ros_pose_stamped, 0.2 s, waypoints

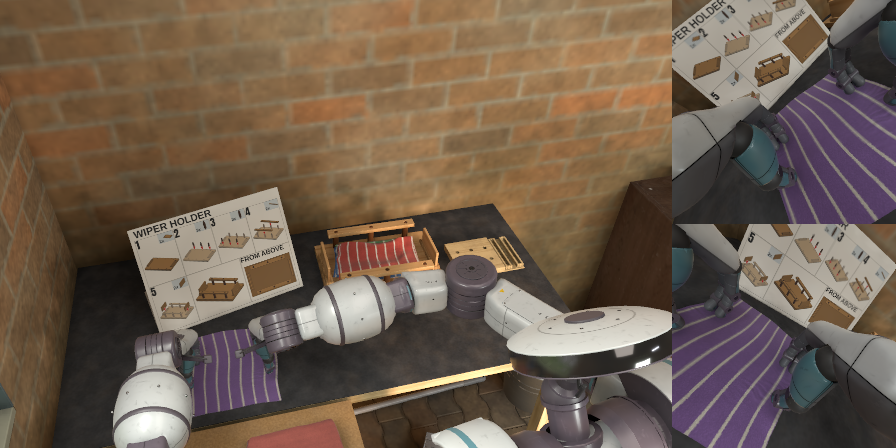R 715 405 21, 0 1 -100, 100 0 1, 43, tips 21 26 154, 30 91 155, 6 88 155. L 743 590 21, 1 0 -100, -96 27 -1, 46, tips 21 -22 154, 30 -91 155, 6 -86 155. Base. Camera -266 565 1261, 73 -26 -63, -35 -94 -1
right_pose: {position: {x: 0.7154, y: 0.4048, z: 0.0209}, orientation: {x: -0.706, y: -0.709, z: -0.005, w: 0.002}}
right_gripper: {position: 0.0434}
right_thumb: {thumb_x: 0.0215, thumb_y: 0.0256, thumb_z: 0.1536}
right_index: {index_x: 0.0298, index_y: 0.0911, index_z: 0.1553}
right_middle: {middle_x: 0.0059, middle_y: 0.0876, middle_z: 0.1546}
left_pose: {position: {x: 0.7425, y: 0.5902, z: 0.0210}, orientation: {x: -0.604, y: 0.797, z: -0.002, w: 0.003}}
left_gripper: {position: 0.0458}
left_thumb: {thumb_x: 0.0208, thumb_y: -0.0223, thumb_z: 0.1535}
left_index: {index_x: 0.0298, index_y: -0.0908, index_z: 0.1553}
left_middle: {middle_x: 0.0057, middle_y: -0.0861, middle_z: 0.1549}
base: {forward: 0.0000, left: 0.0000, turn_left: 0.000}

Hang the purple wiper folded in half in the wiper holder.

right_pose: {position: {x: 0.7153, y: 0.4049, z: 0.0162}, orientation: {x: -0.705, y: -0.709, z: -0.004, w: 0.000}}
right_gripper: {position: 0.0239}
right_thumb: {thumb_x: 0.0215, thumb_y: 0.0333, thumb_z: 0.1529}
right_index: {index_x: 0.0298, index_y: 0.0897, index_z: 0.1552}
right_middle: {middle_x: 0.0060, middle_y: 0.0809, middle_z: 0.1539}
left_pose: {position: {x: 0.7417, y: 0.5913, z: 0.0170}, orientation: {x: -0.603, y: 0.798, z: 0.001, w: -0.001}}
left_gripper: {position: 0.0402}
left_thumb: {thumb_x: 0.0210, thumb_y: -0.0235, thumb_z: 0.1534}
left_index: {index_x: 0.0298, index_y: -0.0908, index_z: 0.1552}
left_middle: {middle_x: 0.0057, middle_y: -0.0766, middle_z: 0.1549}
base: {forward: 0.0005, left: -0.0001, turn_left: 0.000}
